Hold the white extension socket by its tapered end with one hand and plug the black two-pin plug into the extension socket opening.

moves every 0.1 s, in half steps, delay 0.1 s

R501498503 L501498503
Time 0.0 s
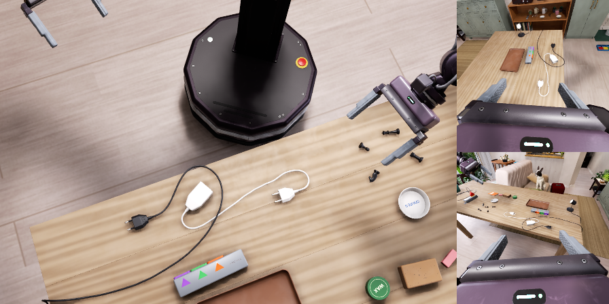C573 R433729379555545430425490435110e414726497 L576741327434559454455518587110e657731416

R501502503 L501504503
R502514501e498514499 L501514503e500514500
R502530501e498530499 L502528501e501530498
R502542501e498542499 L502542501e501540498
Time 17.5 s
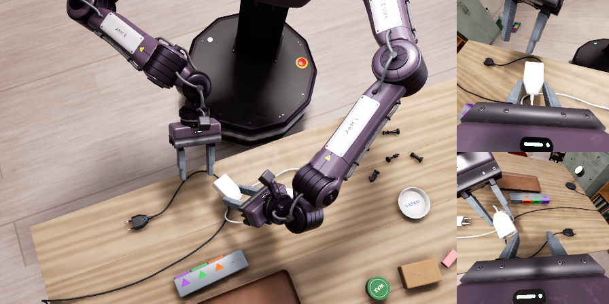C573 R489790318501560420405474480056e427768418 L511797310437570534570532564041e592726361

R458498483498538492500 L510498510508486496500
R461500483500538493500 L510500510508484496500
R461500483500538493500 L510500510509484494500
R464502482498538492500 L510498510507484493500
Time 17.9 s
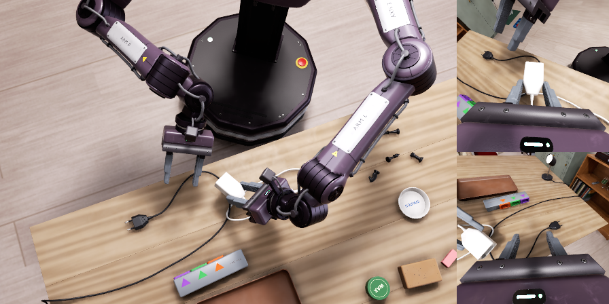C573 R480790314482560422402480508056e432770414 L514797311436571531563525573041e597725361

R465502484498538492500 L510498510507484493500
R468502483500538493500e550522476 L509500508508486496500
R472504484500538493500e552526480 L509500508507488497500
R474508485500538493500e545516480 L507500507505488496500
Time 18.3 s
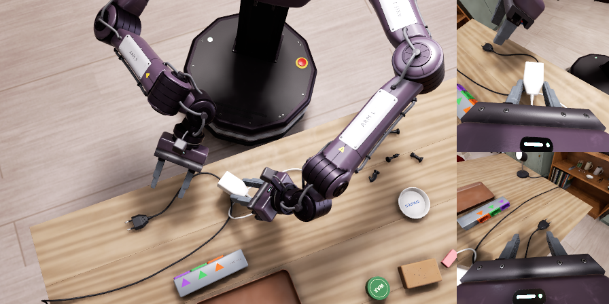C573 R472791310464562430408487536056e442774409 L515797313436572527555518581041e601725362

R475506483497538493500 L504498508502492497500
R477504484497538493500 L504496505502496497500
R477504484498538492500 L502498504504496498500
R480506484498538492500 L502498504501496498500
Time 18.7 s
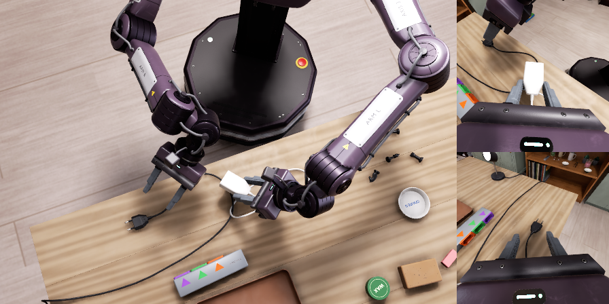C573 R467793305449564443421492561056e451776405 L517797313436573526551515585041e604725362

R480506484497538493500 L501500506500498500500
R481508485498536492500
R480506484498536492500
R480506484498536492500
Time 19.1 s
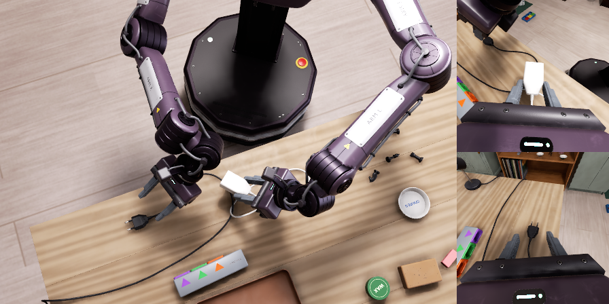C573 R462795300438568461444497583056e460770398 L517797314436572525550514586041e605725363

R483506486497534493500
R487504491499526494500
R491502496499518497500
R494500498499510497500
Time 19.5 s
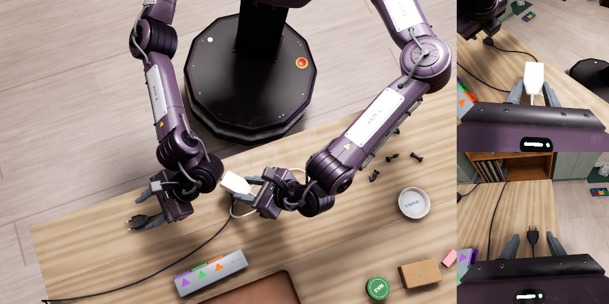C573 R459797298434570473462499592056e465763394 L517797314436572525550514586041e605725363

hold
hold
L499498502
hold
hold
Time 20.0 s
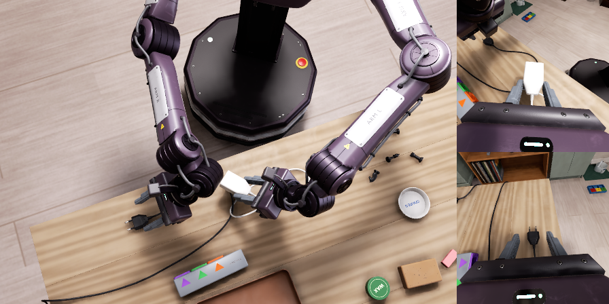C573 R458797297434571475464500593056e466761393 L517797314436572525550514586041e605725363

hold
hold
hold
R498498506
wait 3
R496512502
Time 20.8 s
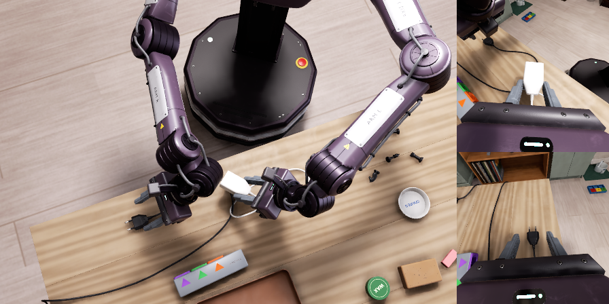C573 R458797297434571475464500593056e466762393 L517797314436572525550514586041e605725363

R493528500
R487540498500502500500
R485546497
R488540497
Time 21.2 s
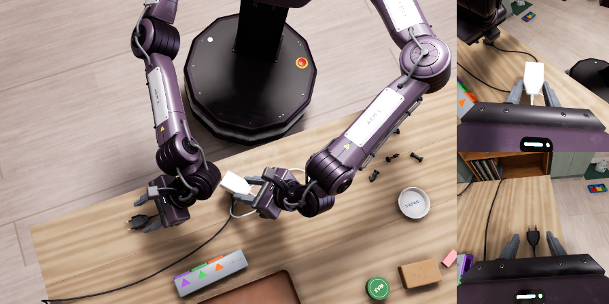C573 R456804296434571476465500594056e467761393 L517797314436572525550514586041e605725363

R491530499
R496516502
hold
R498498506
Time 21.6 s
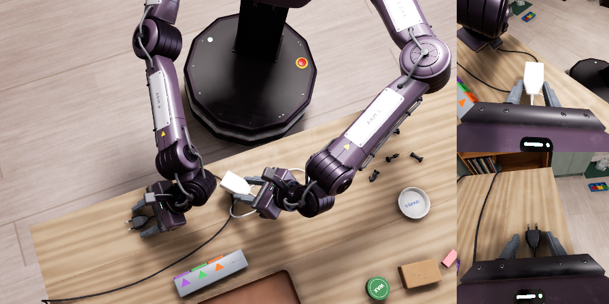C573 R455810295434571476465500594056e467762393 L517797314436572525550514586041e605725363

R498498506498500499460
R499498504498500499460
R499498504500500500460
hold
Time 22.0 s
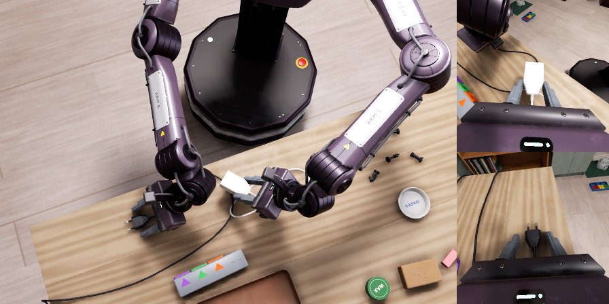C573 R455810295434571475465500594056e467762393 L517797314436572525550514586041e605725363

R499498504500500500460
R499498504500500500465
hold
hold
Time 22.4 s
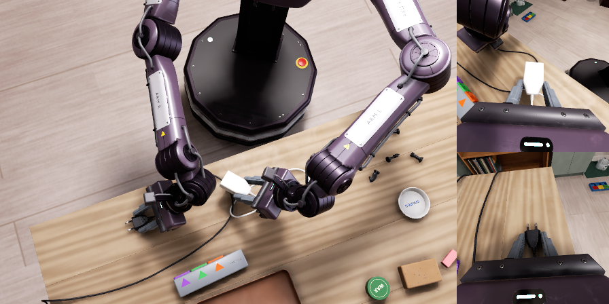C573 R455810295434571475465500594034e467762393 L517797314436572525550514586041e605725363

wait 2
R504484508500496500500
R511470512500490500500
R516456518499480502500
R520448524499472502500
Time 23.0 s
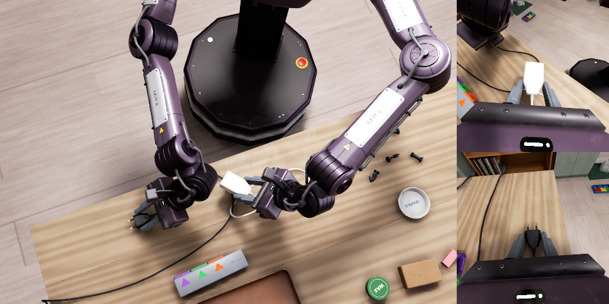C573 R457805296435570471460500592035e465763394 L517797314436572525550514586041e605725363

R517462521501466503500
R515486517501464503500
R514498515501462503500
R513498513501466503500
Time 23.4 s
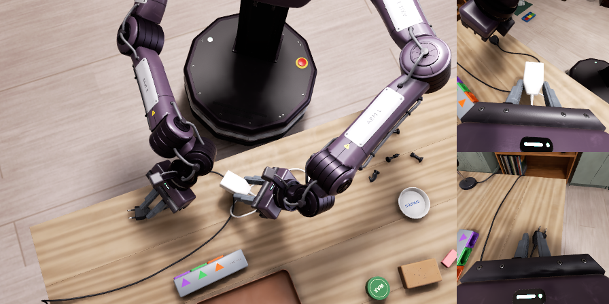C573 R461799300443569455437500578010e456770400 L517797314436572525550514586041e605725363

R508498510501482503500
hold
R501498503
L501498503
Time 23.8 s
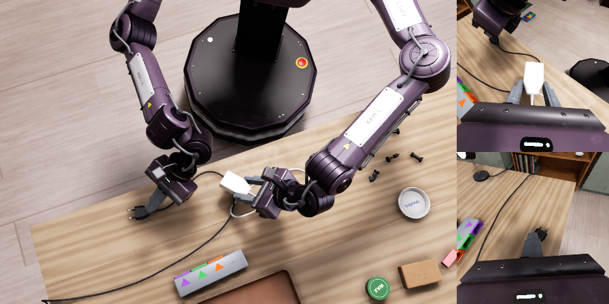C573 R462799301448568448429498570000e452772403 L517797314436572525550514586041e605725363

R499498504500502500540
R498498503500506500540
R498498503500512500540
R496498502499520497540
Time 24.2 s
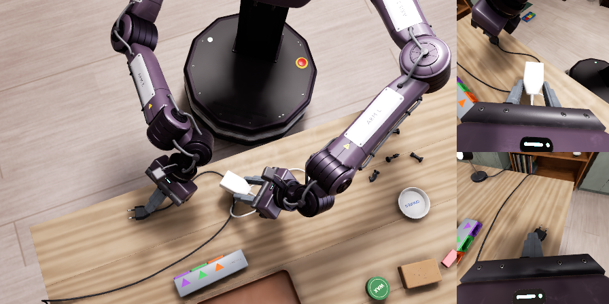C573 R462799301446568450431498572000e452772402 L517797314436572525550514586041e605725363

R493500503499526497540
R493500503498530499540
R493498503498534499530
R492500504501534498500
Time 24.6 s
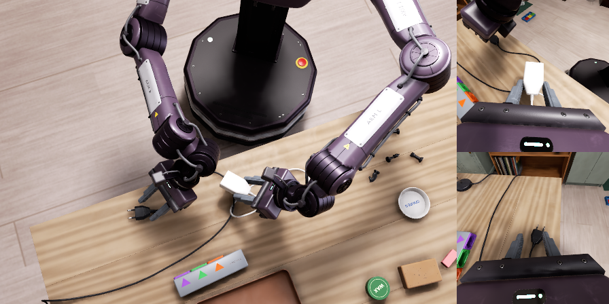C573 R460800301438569462447500585048e458771399 L517797314436572525550514586041e605725363

R494500505501534498500
R495500504499534497500
R495498504498532499500
R495498507498528499500
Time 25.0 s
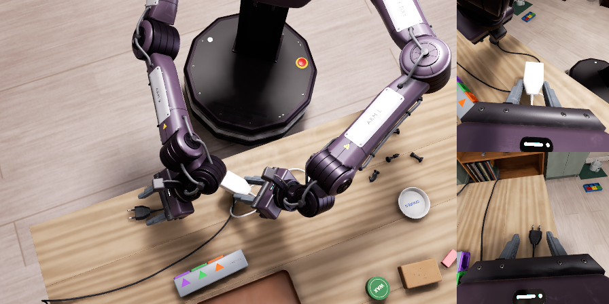C573 R459800301432570480471500596056e466765395 L517797314436572525550514586041e605725363

R497498505499522497500
R497498505501514498500
R498498506500508500500
hold
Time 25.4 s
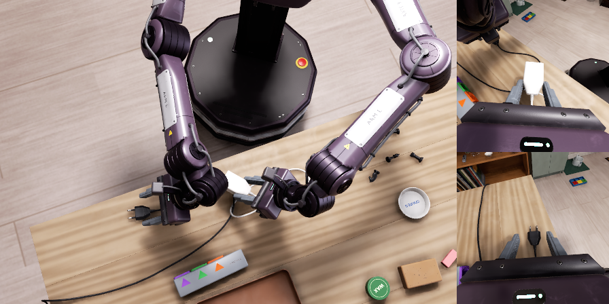C573 R459800301430571490486500599056e472759392 L517797314436572525550514586041e605725363

hold
hold
R497508505
R492518504
R489530505
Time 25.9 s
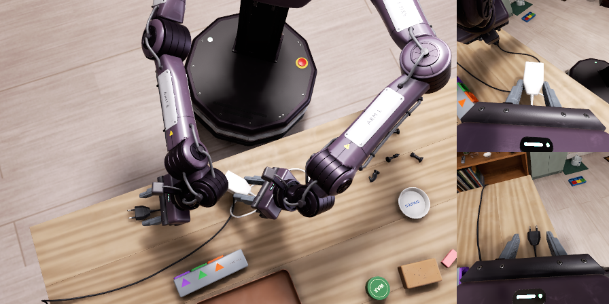C573 R459801301430571490486500599056e473758391 L517797314436572525550514586041e605725363

R488536504
R488532504
R492520504
R497510505
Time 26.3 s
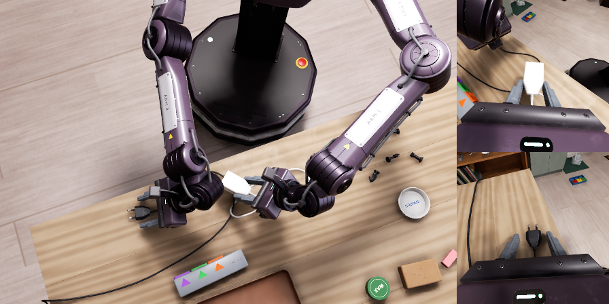C573 R456808301430571491487500599056e473759392 L517797314436572525550514586041e605725363

R498502506
hold
R498498506500500500460
R498498506500500500460
R500498507498500499460
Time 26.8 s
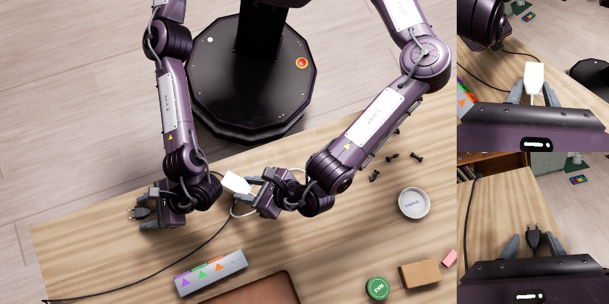C573 R456810301430571490486500599056e473759392 L517797314436572525550514586041e605725363

R500498507
R498498506500500500460
R498498506500500500462
hold
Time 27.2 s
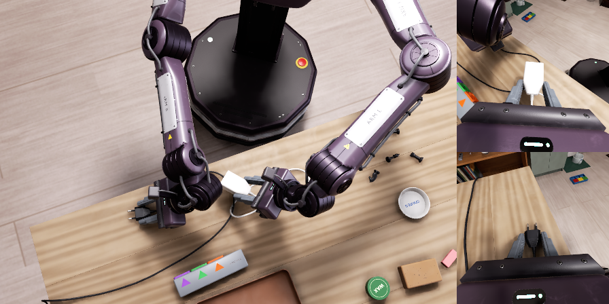C573 R456810301430571490486500599034e473760392 L517797314436572525550514586041e605725363

hold
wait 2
R502488508500496500500
R504474512502490501500
R505462518502480501500
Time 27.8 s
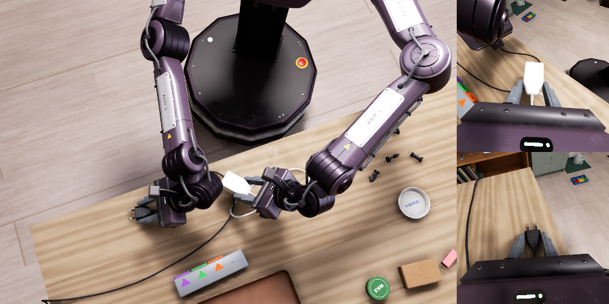C573 R456807301430570488483500598034e470762393 L517797314436572525550514586041e605725363

R507454522499472502500
R508468520499468502500
R511484512501464503500
R513494509502462504500
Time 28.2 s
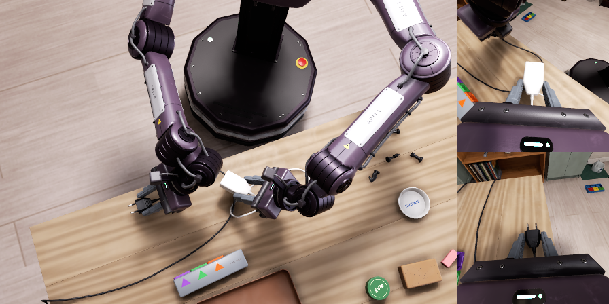C573 R458801304433569473463500593034e463770397 L517797314436572525550514586041e605725363

R515496510501464503500
R515496510501464503500
R515496510501462503500
R517496511501462503500
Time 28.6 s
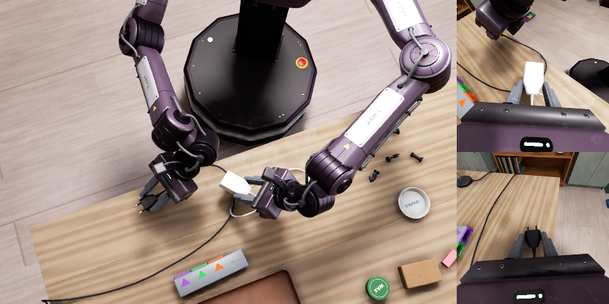C573 R461800306442568456438498579034e456776402 L517797314436572525550514586041e605725363

R517494511501464503500
R517496511501464503500
R515496510499462502500
R517494511499462502500
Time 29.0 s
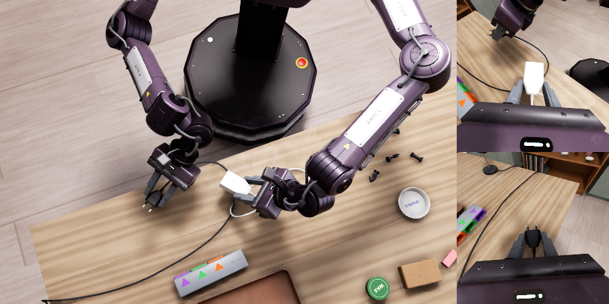C573 R466799308457566439417497555034e445777409 L517797314436572525550514586041e605725363

R518494512501462503500
R518494512501462503500
R518494512501464503500
R520494514501464503500
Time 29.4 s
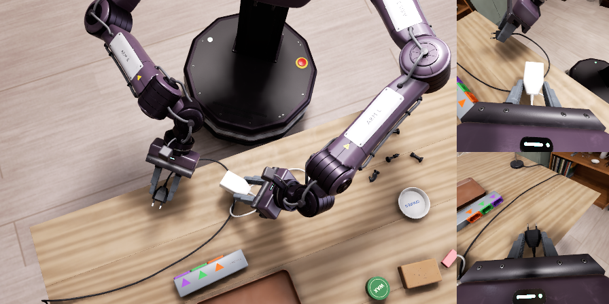C573 R469799310472566430406494533034e436773413 L517797314436572525550514586041e605725363

R523496516499462502500
R523496516499462502500
R525496517499462502500
R526496518501462503500
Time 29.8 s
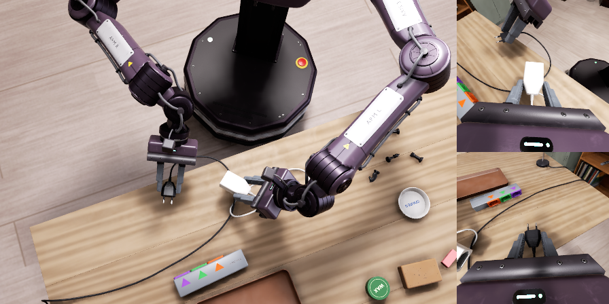C573 R475798313494565424400492501034e426769421 L517797314436572525550514586041e605725363

R525496520501462503500
R525496520501462503500
R525498520501462503500
R525498520499464502500
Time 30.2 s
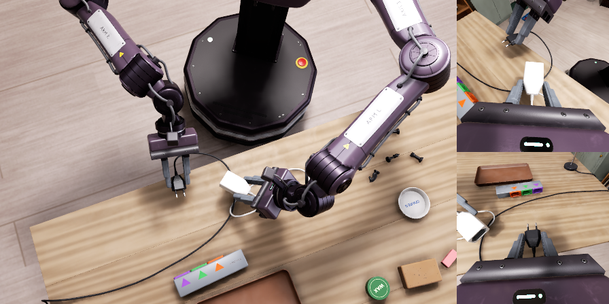C573 R480798317512566425403490476034e422767424 L517797314436572525550514586041e605725363

R527498521499464502500
R527496521501462503500
R524496521501462503500
R524498521501462503500
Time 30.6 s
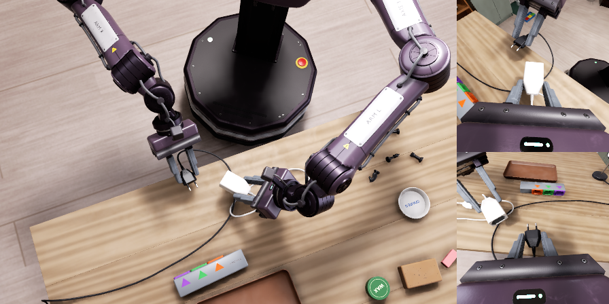C573 R485798321531566431414488450034e419766427 L517797314436572525550514586041e605725363

R526498522501462503500
R525498524501464503500
R526498522501464503500
R531498511499464502500
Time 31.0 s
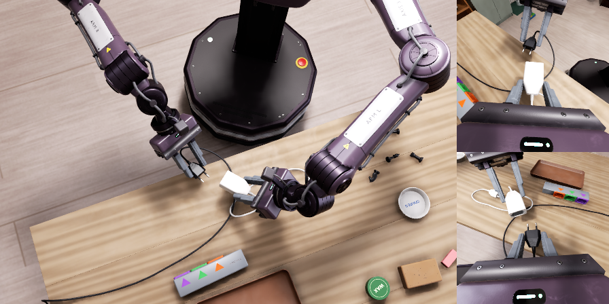C573 R491798326549567444434486426034e419764427 L517797314436572525550514586041e605725363

R534498499499468502500
R529498496501478503500
R519496496501488503500
R510498500500494500500
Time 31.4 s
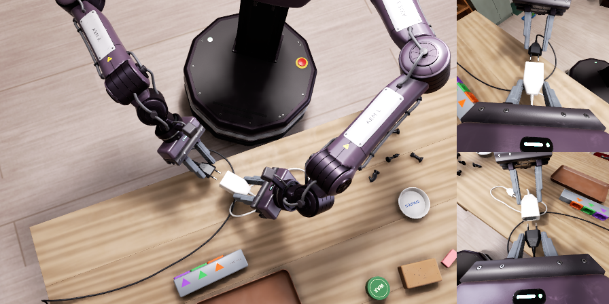C573 R497797325557568454449486415034e422762421 L517797314436572525550514586041e605725363

hold
hold
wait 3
R500498500
R501498498
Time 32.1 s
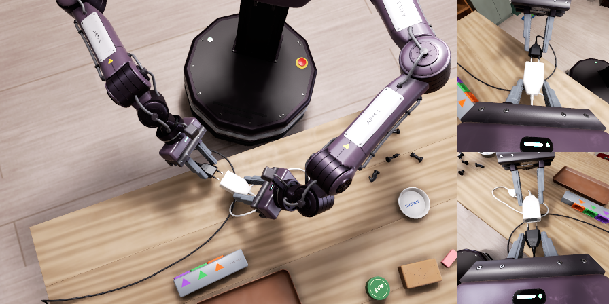C573 R498798325558568454450486415034e422762421 L517797314436572525550514586041e605725363

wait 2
R501498503
hold
R504498501 L498498503
R511496498 L497498505
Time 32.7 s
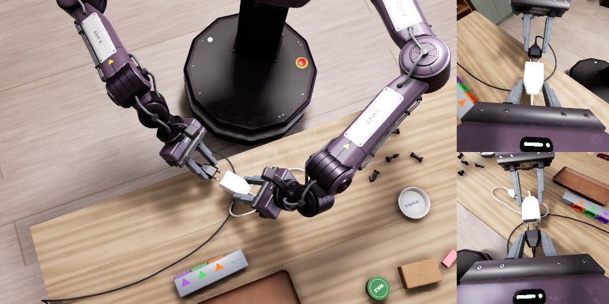C573 R498797324558568454450486415034e422762421 L517797314436572525550514586041e605725363

R516496494 L494498505
R517496492 L493498507
R516498494 L494500508
R513498495 L495500507
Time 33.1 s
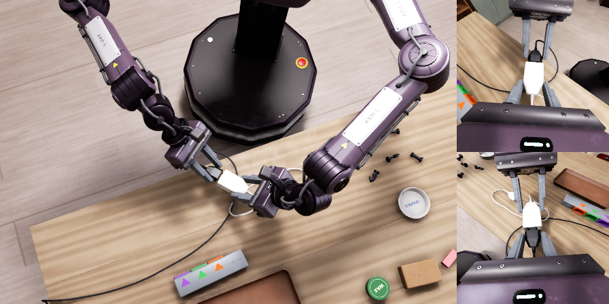C573 R501797323558568455450486415034e424762418 L515797314436572525550514586041e604725362

R511498495 L497498505
R512496496 L495498507
R512496496
L493496507
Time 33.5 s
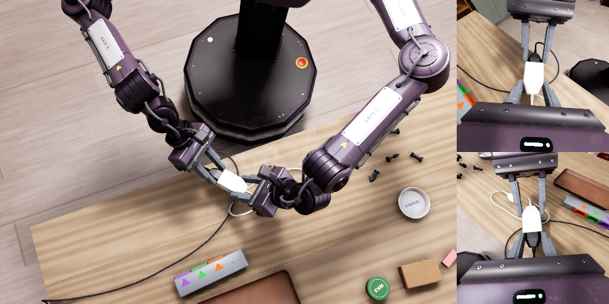C573 R503797322557568455449486415034e426762416 L515798315436573525549514586041e604725362

hold
hold
R503498502497500498510
R499498504499500497508
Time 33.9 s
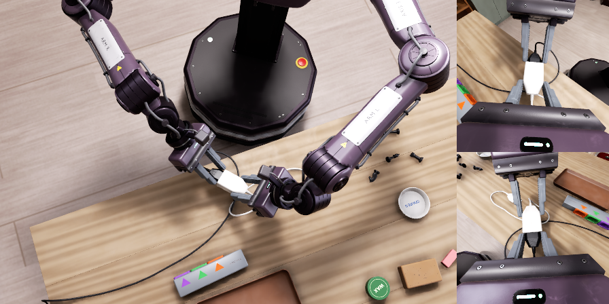C573 R503797321558568454449486415034e426762417 L515797314436573525550514586041e604725362

R495498507
R495498507498500499500
R495500507
R493500507
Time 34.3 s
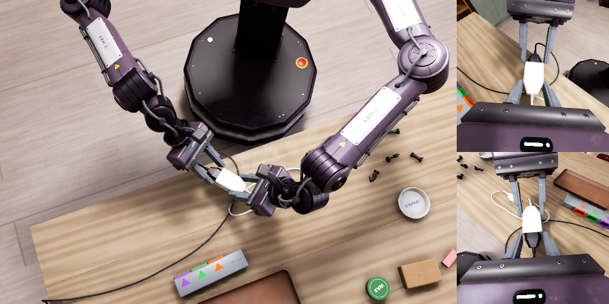C573 R502797322558567454449486415042e425762417 L514797315436572525550514586041e604725362

R484502509
R475506515
R473508518
R476508517499498502500
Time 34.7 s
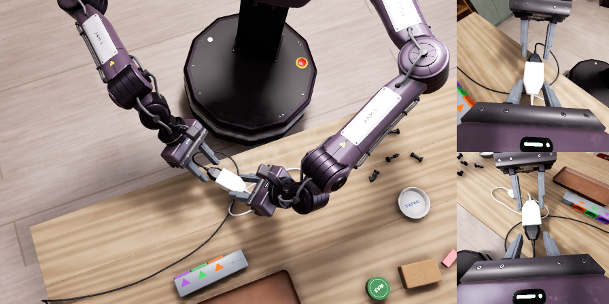C573 R498798324558567454449486415042e423762420 L514797315436572525550514586041e604725362

R486502510
R495500504502500501500
hold
R501498503500500500460
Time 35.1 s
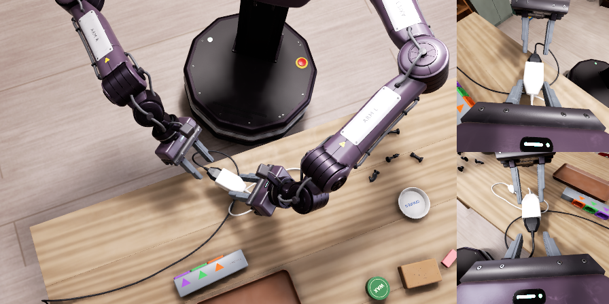C573 R495799326558568455450486415042e421762423 L514797315436573525550514586041e604725362

R501498503500500500460
R501498503500500500460
hold
R501498503500500500473
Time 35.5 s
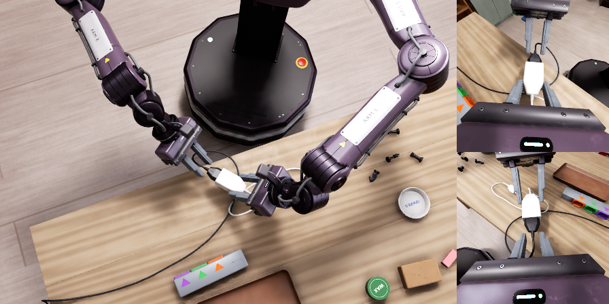C573 R495799326558568455450486415019e421762423 L514797315436573525550514586041e604725362

hold
hold
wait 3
R503498499 L501498503
R507498497 L499498504
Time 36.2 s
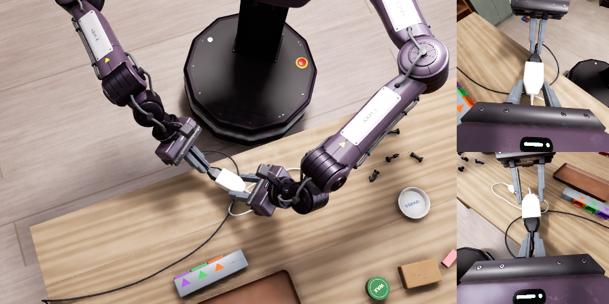C573 R495799326558568455450486415006e421762423 L514797315436573525550514586041e604725362

R511498498 L497498505
R513498495 L493498507
R516496494 L492498509
R516496494 L492498509
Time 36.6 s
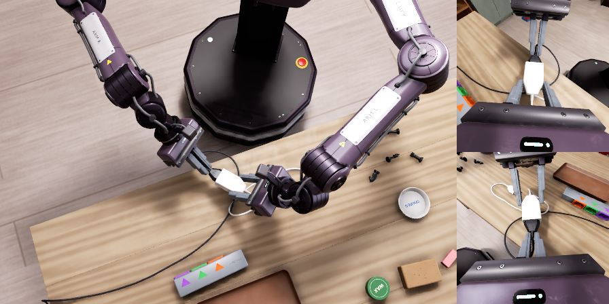C573 R496799325557569455450486415006e422762422 L514797315436573525549514586041e604725362

R519496494 L489498512
R522496493 L487498513
R523494491 L484496516
R526492491 L482496516
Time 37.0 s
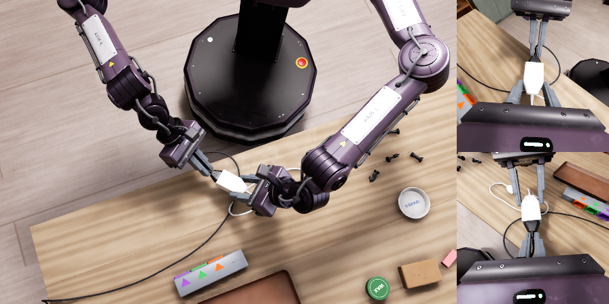C573 R497800324557569455450486415006e423762420 L514798315437574524549514586041e604725362

R526494491 L482498516
R501496506498500499500 L499498504501502503500
R500494507497498498500
R499500504
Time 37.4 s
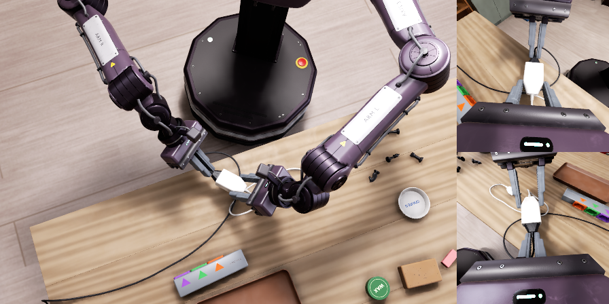C573 R498799324557569455450486415006e423762420 L514797315436573525549514586041e604725362

hold
hold
hold
R500496507498500499500 L502498504502502501500
R497496508
